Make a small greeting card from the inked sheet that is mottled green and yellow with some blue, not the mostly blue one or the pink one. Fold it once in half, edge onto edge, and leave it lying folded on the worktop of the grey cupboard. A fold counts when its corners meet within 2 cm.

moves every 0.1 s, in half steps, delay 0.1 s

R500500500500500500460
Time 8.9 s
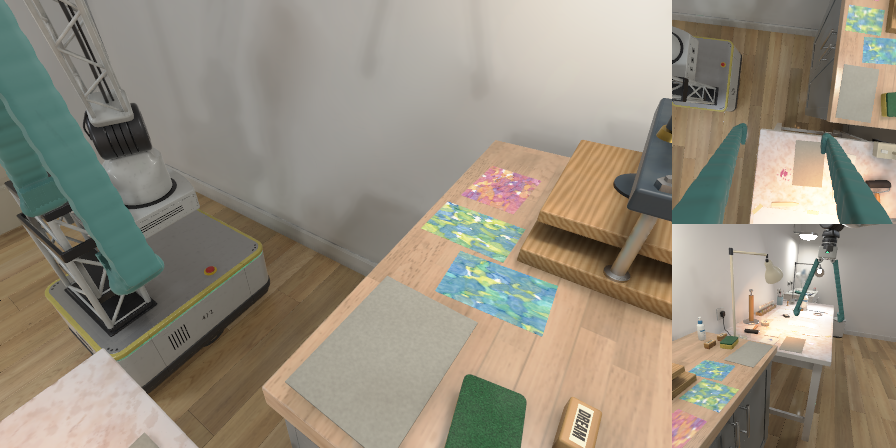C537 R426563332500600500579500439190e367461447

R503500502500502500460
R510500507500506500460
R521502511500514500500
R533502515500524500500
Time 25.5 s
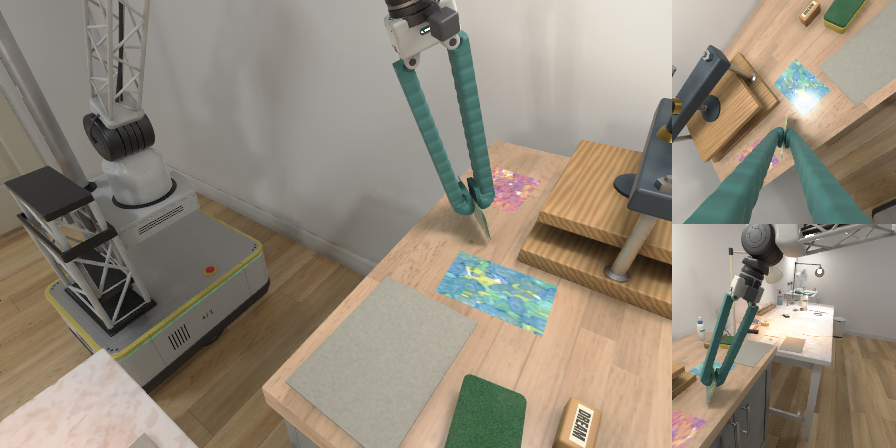C537 R550591386542591504410542492002e410473461

R498508499503500462500
R498508499502500463500
R498510499503500466500
R498508499505500467500
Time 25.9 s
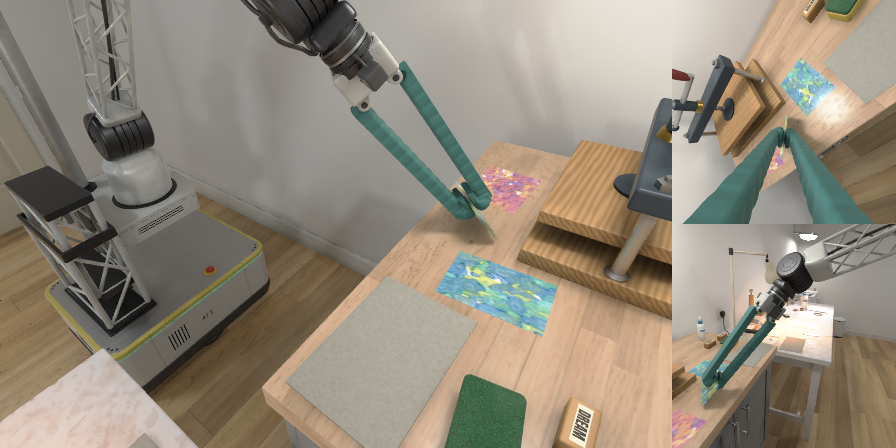C537 R550593386565576505424565493002e396465462

R494510498504500472500
R483524496501500484500
R476530496499500494540
R487518498500500500540
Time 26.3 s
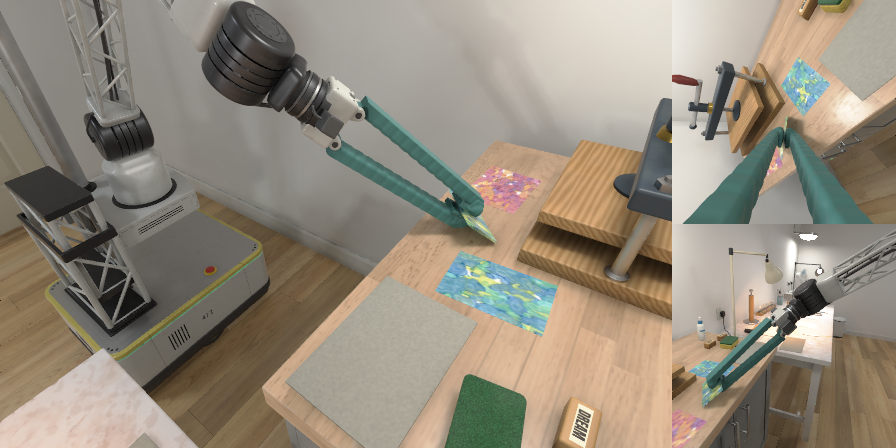C537 R548597386577564506436577494002e390463459

R501498503502500501540
R509488504501500503540
R512484503499500502540
R513484502500500500540
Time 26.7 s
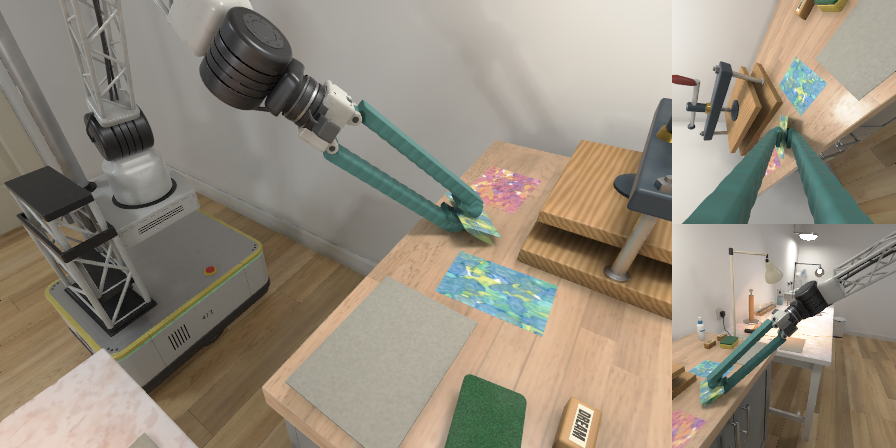C537 R548597386576564506436577495015e390464459

R509486501500500500537
R503488499
R491488499
R471494498
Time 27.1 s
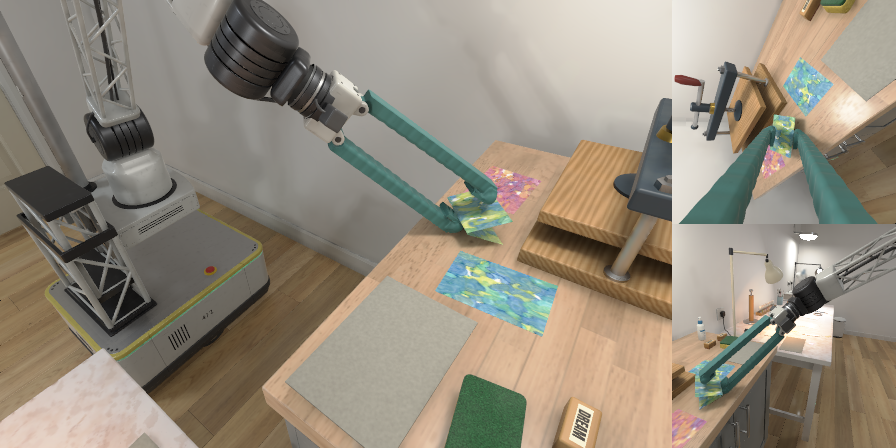C537 R549594386576565506436576495050e391463460

R457498496
R454498497
R461500498
R477498499
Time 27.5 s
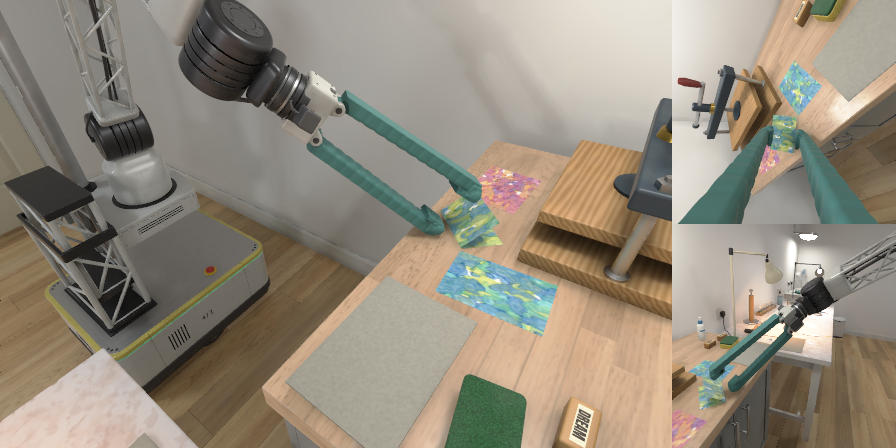C537 R541593385577564506436577495056e386461461

hold
hold
hold
R508504503500498512500
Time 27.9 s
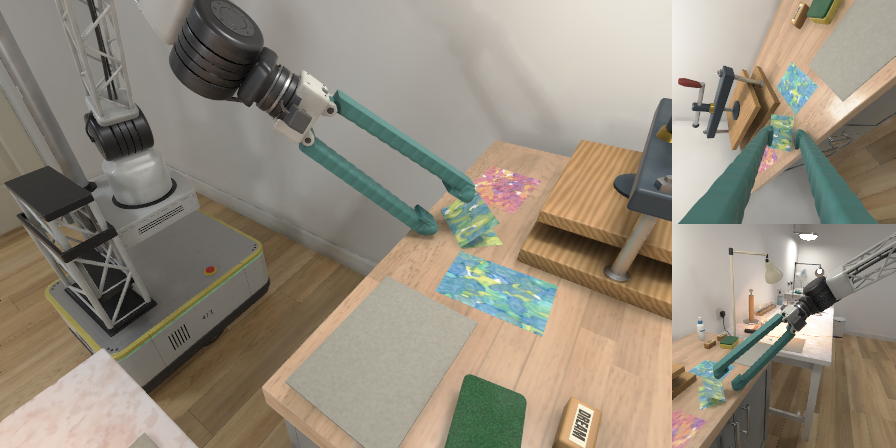C537 R539593385576564506436577495056e384460461

R517506504499498521500
R523508501498498529500
R523508501497498534500
R523510501496498536500
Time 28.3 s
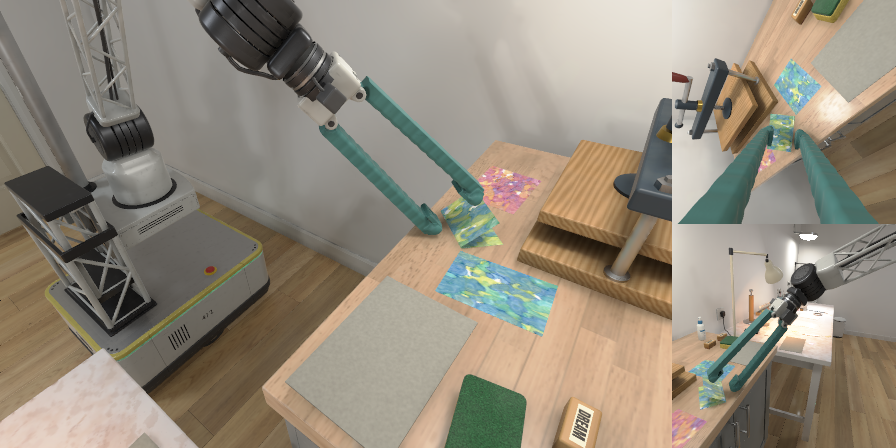C537 R543595385565576507424565493056e389462461

R519510500496500536500
R516510501496500536500
R514512500496500536500
R512514500495500537500
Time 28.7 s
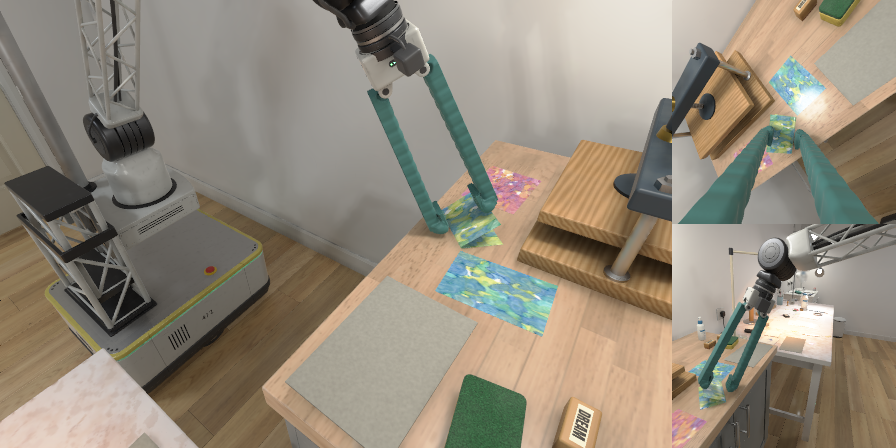C537 R547597386542591505410542490056e404469460

R509512501495500537500
R507514500496500536500
R503514499496500536500
R502514501496500531500
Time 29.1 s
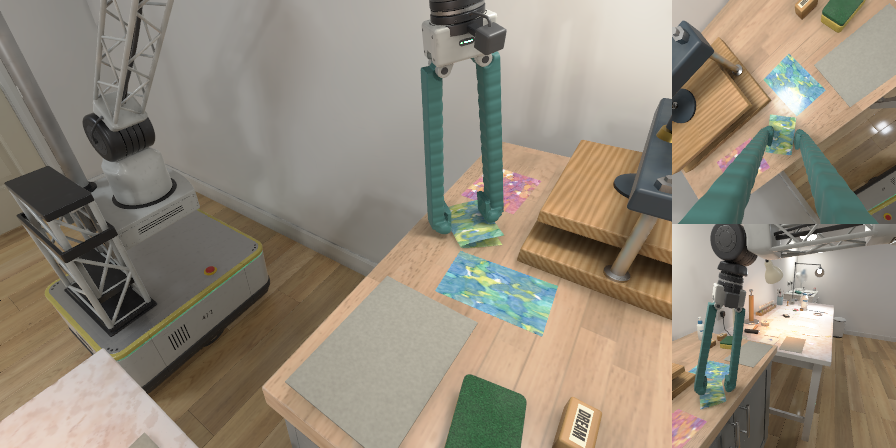C537 R548599385516599502402516489056e423483457

R501512503497500527500
R499514502499500516500
R501518503500500507500
R499514502
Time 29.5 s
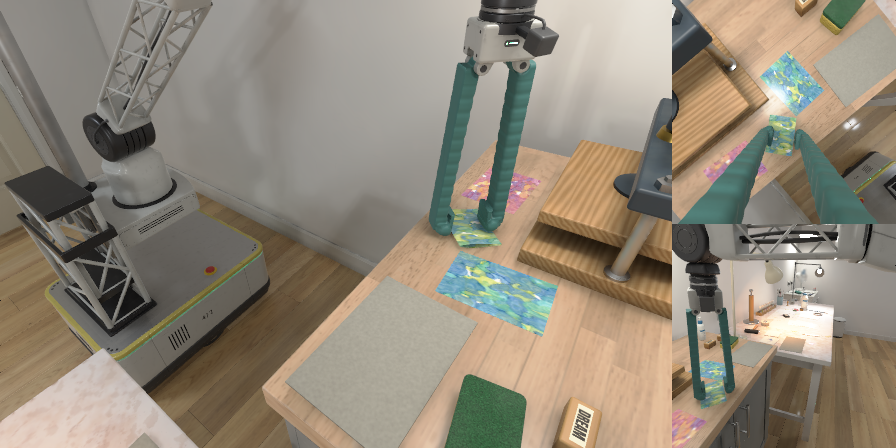C537 R548602385500600500401500490056e439499455

R501518503
hold
hold
R501518503501500503477
